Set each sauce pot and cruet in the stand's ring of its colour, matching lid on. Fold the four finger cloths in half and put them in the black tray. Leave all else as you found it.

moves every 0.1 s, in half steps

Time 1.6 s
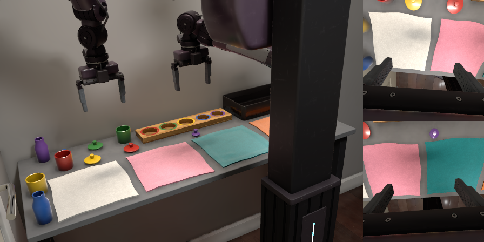C524 R506602549500600500589500545110e585578514 L436601512500600500589500545110e430475459

B539483500
B534485500
B528488500
B521491500
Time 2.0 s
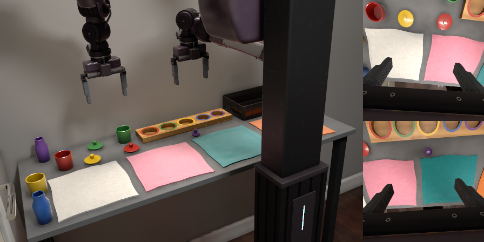C524 R505602564500600500589500545110e584578531 L435601527500600500589500545110e430475475

B514494500
hold
hold
hold
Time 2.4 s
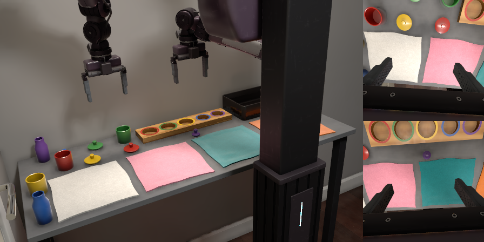C524 R505602566500600500589500545110e584578534 L435601529500600500589500545110e429475479

hold
hold
hold
hold
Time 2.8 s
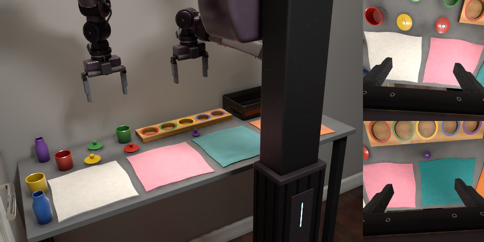C524 R505602566500600500589500545110e584578534 L435601529500600500589500545110e429475480

hold
hold
hold
hold
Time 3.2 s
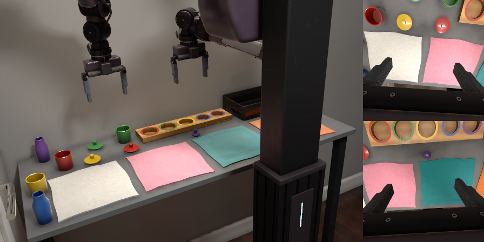C524 R505602566500600500589500545110e584578534 L435601529500600500589500545110e429475480

R502504501 L503504499
R502516501e495514502 L502514501e500516504
R503528499e495532502 L502528501e501532503
R504540497e497542501 L503538499e499542502
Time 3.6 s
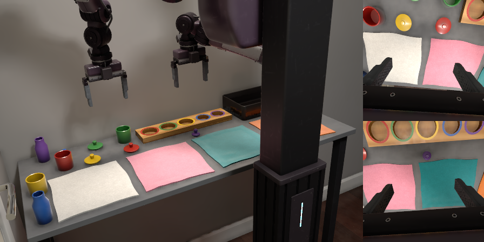C524 R505607566500600500589500545110e584582534 L435606529500600500589500545110e429478480

R503548499e500542500 L504548497e497548505
R503550499e500540500 L504548497e498548508
R503542499e497540501 L503540499e499542506
R504536500e496540503 L504536502e501540503
